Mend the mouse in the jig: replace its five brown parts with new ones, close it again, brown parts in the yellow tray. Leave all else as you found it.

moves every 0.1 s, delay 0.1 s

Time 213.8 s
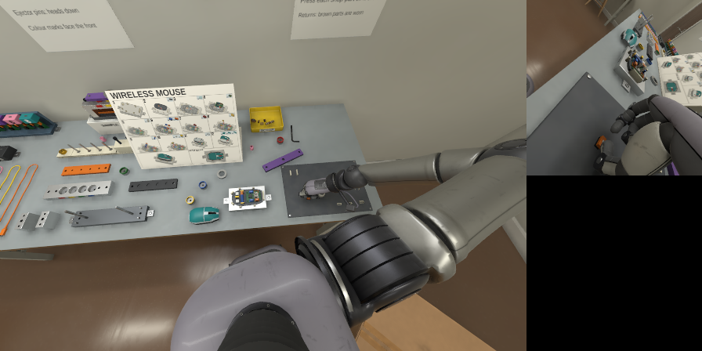C564 R540671310494600500400494507006t515526591i515553591m505536562r492534556e596566284 E480564

hold
hold
hold
R499500500
hold
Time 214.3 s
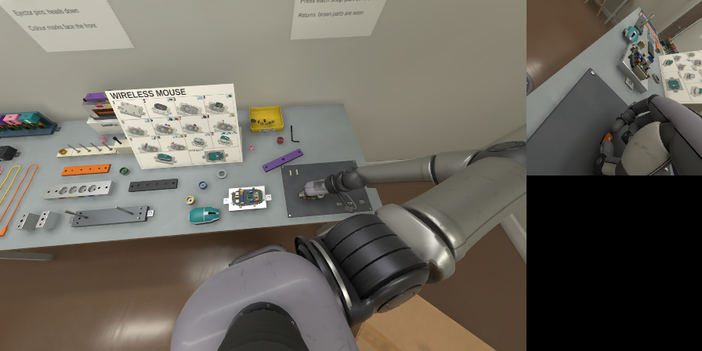C564 R540673310494600500400494508006t515526591i515553591m505536562r492534556e595568285 E480564

hold
Rt500505500i500496500
Ri500495500
Rt500505500
Rt500501500
Rt500500499i500498499r500500499
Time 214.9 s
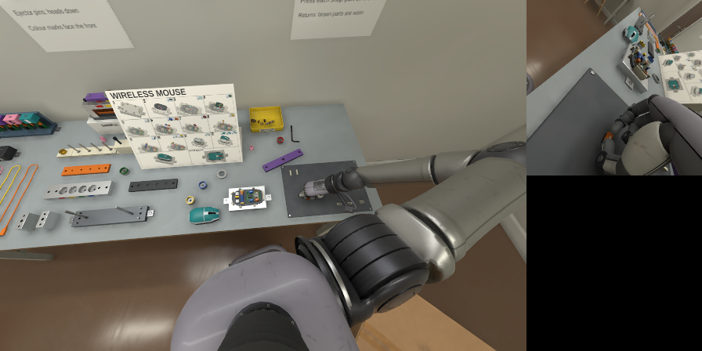C564 R540673310494600500400494508002t515529591i515551592m505536562r492534556e595568285 E480564

Rm500500498r500500498
R499499500t500502498i500497498m500500497
R499496500r500500497
R499492500m500500498
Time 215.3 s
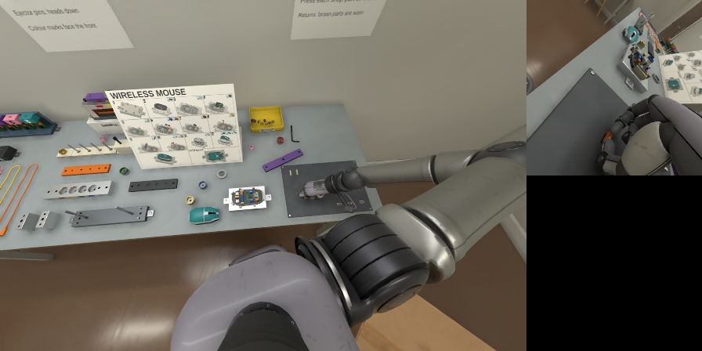C564 R540673310494600500400494508002t515528590i515550592m505536560r492534554e595568285 E480564

R499492500i500498499m500500498r500500498
hold
hold
hold
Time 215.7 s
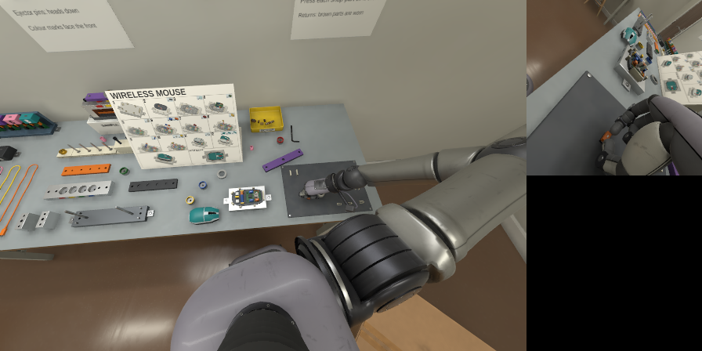C564 R540671310495600501400494507002t515529590i515550591m505536558r492534552e595566285 E480564

R498494500
R495488500500499500500e495485506
R485480501499498500500e491482510
R472477503498495500500e486481518
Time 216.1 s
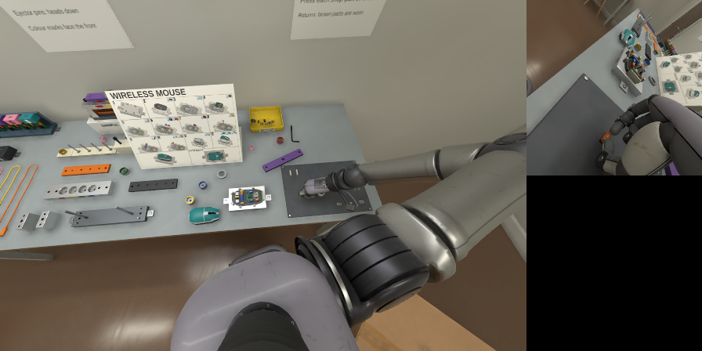C564 R539668310494600500400494507002t515529590i515550591m505536558r492534552e594564285 E480564

R458481505498493499500
R448487506497491499500
R441492507497491500500
R438494507496490500500
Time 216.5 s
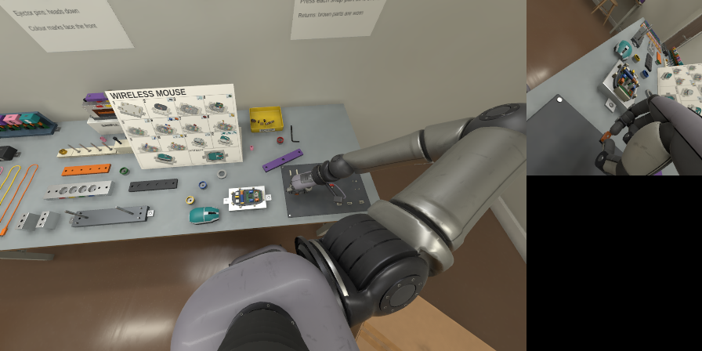C564 R525662312496600497400496499001t515529590i515550591m505536558r492534552e588558294 E480564

R437495507496490500500
R438495506496490500500
R442496506497491500500
R448498505498492500500
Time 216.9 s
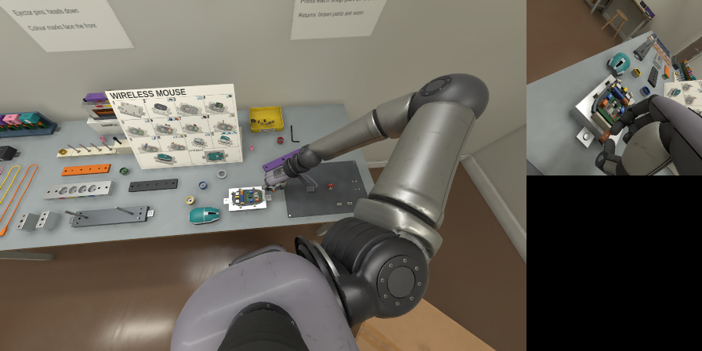C564 R504661313497600491401496487001t514529590i515550591m505536558r492534552e571558309 E480564

R461501503498494500500
R474503501499496500500
R487503500
hold
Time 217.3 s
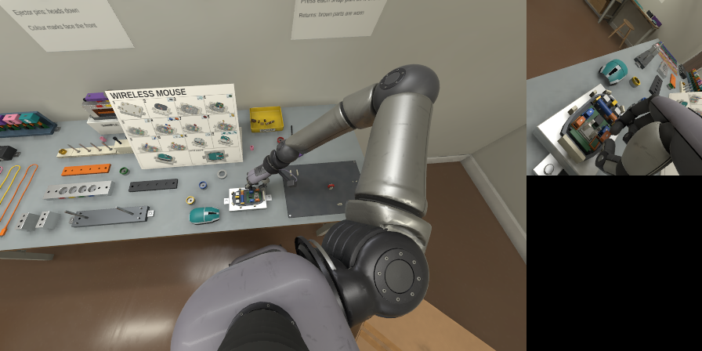C564 R492661314499599489402496480001t514529590i515550591m505536558r492534552e558559316 E480564

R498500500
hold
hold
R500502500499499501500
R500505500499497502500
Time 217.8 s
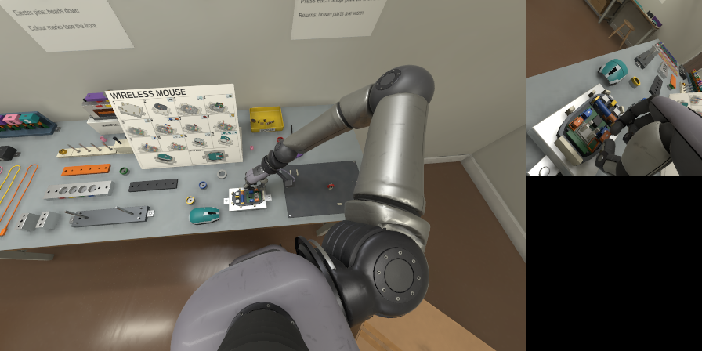C564 R491662315498599489402496480001t514529590i515550591m505536558r492534552e557560317 E480564

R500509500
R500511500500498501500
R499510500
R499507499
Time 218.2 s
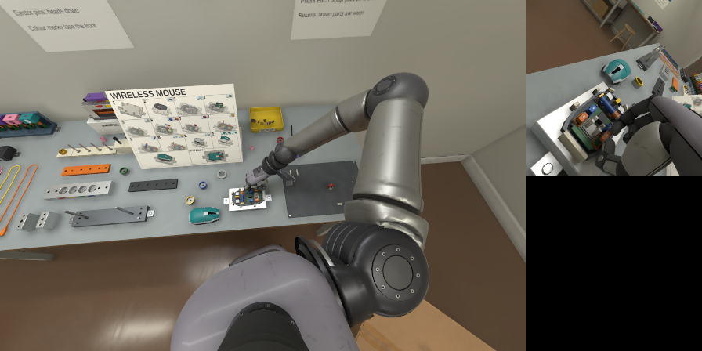C564 R491665315497599488403494477001t514529590i515550591m505536558r492534552e557563317 E480564

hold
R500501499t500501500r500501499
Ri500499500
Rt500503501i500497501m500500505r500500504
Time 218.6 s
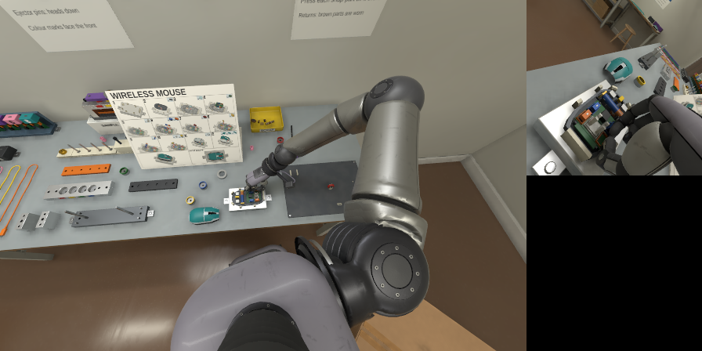C564 R491666315497599488403494477000t515531589i515548591m505536558r492535551e557565318 E480564

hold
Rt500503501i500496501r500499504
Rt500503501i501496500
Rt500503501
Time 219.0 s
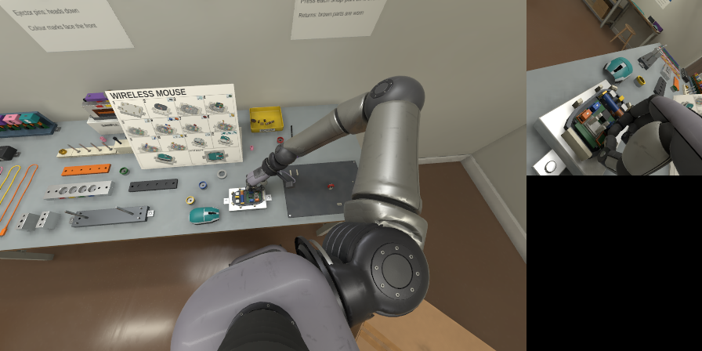C564 R491666315497599488403494477000t515534590i516545592m505536562r492534555e557565318 E480564

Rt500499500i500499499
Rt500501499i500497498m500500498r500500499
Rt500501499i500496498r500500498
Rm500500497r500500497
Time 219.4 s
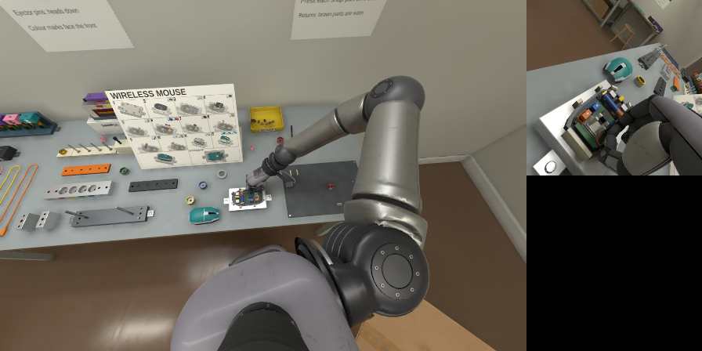C564 R491666315497599488403494477000t515534590i516544592m505536562r492534555e557565318 E480564

R499497499i500498499r500500498
R499491499t500497500i500503499m499500500r499500500
R501486502t500491501i499509500m500500502r500500502
R506481509t500489501i499512500r500500503
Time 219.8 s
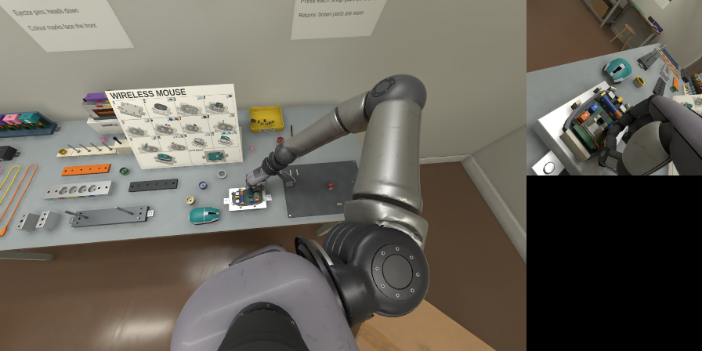C564 R491665315497599488403494477000t514533590i516545591m505536560r492534553e557564317 E480564

R511483518m500500502
R517488529t500495500
R520496532
R517502527
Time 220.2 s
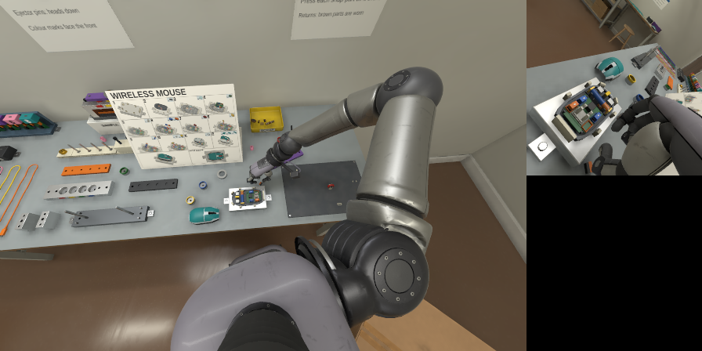C564 R495660322497599488403494477010t514523591i515555592m505536562r492534556e559560316 E480564

R511505517
hold
R501502502
hold
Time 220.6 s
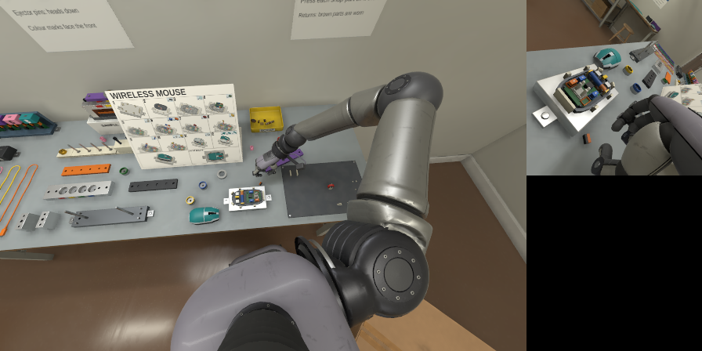C564 R499661328497599488403494477010t514523591i515556592m505536562r492534556e561562316 E480564

hold
R499499499501503500500t500503500i500497500
R498499498501506499500t500502499i500498499
R497499497502512498500t500503499i500497499m500500498r500500498
R496499497503517498500t500499500i500499500m500501500r500500499
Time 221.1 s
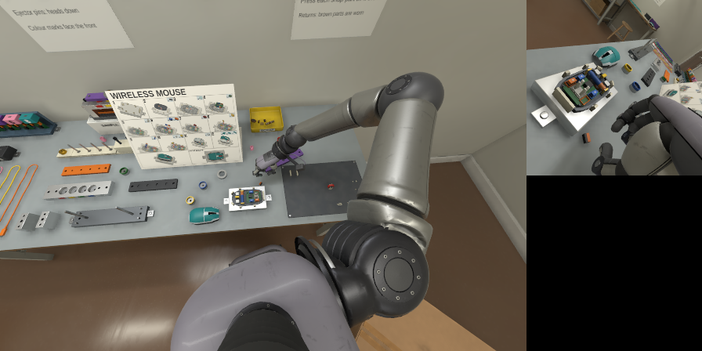C564 R499661328497599489403494478009t515524591i515555592m505536562r492534556e561562315 E480564

R495499496503521497500t500501500i500498500m500500499r500500499
R495499496504523497500i500499501m500500501r500500501
R495499495503523496500i500498500
R495499495503523496500t500502499i500498499m500500499r500500499
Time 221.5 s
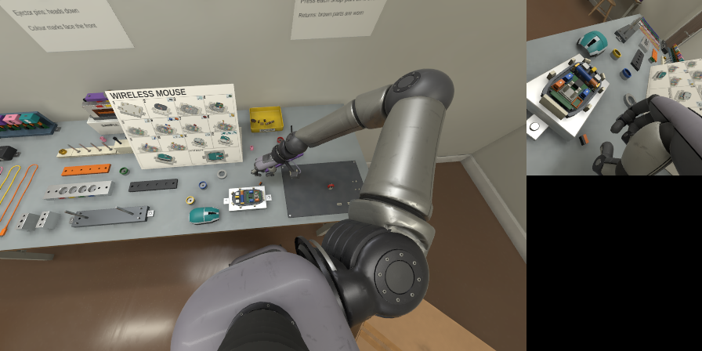C564 R497661327498600493400498502006t515525590i515552591m505536561r492534555e563559314 E480564

R495499496503523496500t500499500i500499499m500500501r500500501
R494502496503523496500t500502499i500498499m500500499r500500499
R495511497503520496500t500500501i500499500m500500501r500500501
R496520497502517497500t500501500i500498500m500500499r500500499
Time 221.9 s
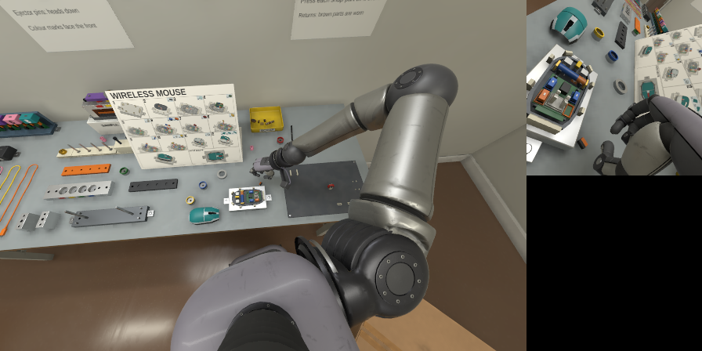C564 R496661326501600497405502530005t515526590i515551591m505536561r492534555e562558314 E480564

R497525498501511498500t500501500m500500498r500500498
R498523499t500500501i500501501m500500501r500500501
R499515499r500500501
R500507499
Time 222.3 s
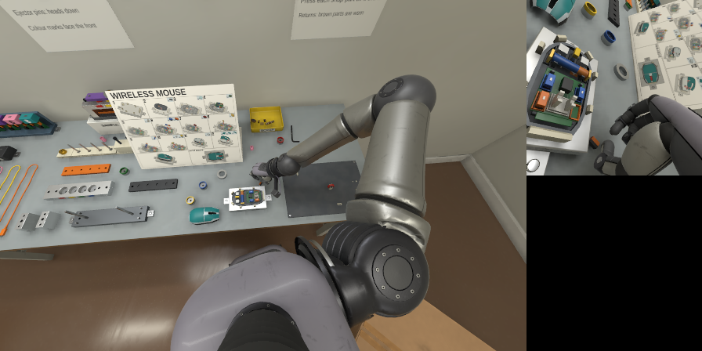C564 R495669325504600498411504545003t515527590i515550591m505536560r492534554e560565316 E480564

Rm500501501
hold
hold
R499506499500501500500e502507500
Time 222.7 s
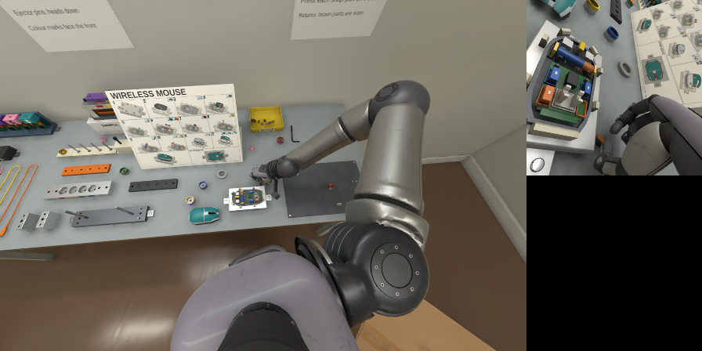C564 R495671325504600498411504545005t515527591i515551592m505537562r492534555e560566317 E480564

R499511500e502514500
R499513500
R500510500
R500506499
